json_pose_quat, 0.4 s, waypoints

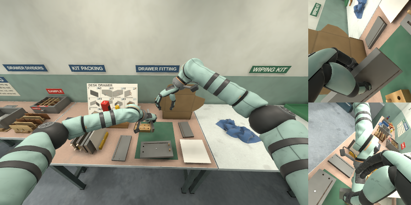R 511 -38 320, -15 1 -99, 3 100 0, 40, tips 13 13 104, 17 66 105, 3 66 105. L 587 39 140, 41 6 -91, -34 93 -9, 9, tips 12 -28 105, 18 -49 106, 3 -51 105. Base. Camera 127 3 631, 81 3 -59, 3 -100 0
{"right": {"position": [0.511, -0.038, 0.320], "rotation": [0.077, -0.014, -0.997, -0.003], "gripper": 0.040, "thumb": [0.013, 0.013, 0.104], "index": [0.017, 0.066, 0.105], "middle": [0.003, 0.066, 0.105]}, "left": {"position": [0.587, 0.039, 0.140], "rotation": [0.211, -0.180, 0.961, -0.008], "gripper": 0.009, "thumb": [0.012, -0.028, 0.105], "index": [0.018, -0.049, 0.106], "middle": [0.003, -0.051, 0.105]}, "base": [0.000, 0.000, 0.000]}

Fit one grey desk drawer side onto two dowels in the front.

{"right": {"position": [0.511, -0.038, 0.321]}, "left": {"position": [0.536, 0.004, 0.167], "rotation": [0.422, -0.097, 0.901, -0.013], "gripper": 0.000, "thumb": [0.014, -0.041, 0.101], "index": [0.017, -0.040, 0.102], "middle": [0.003, -0.047, 0.103]}}
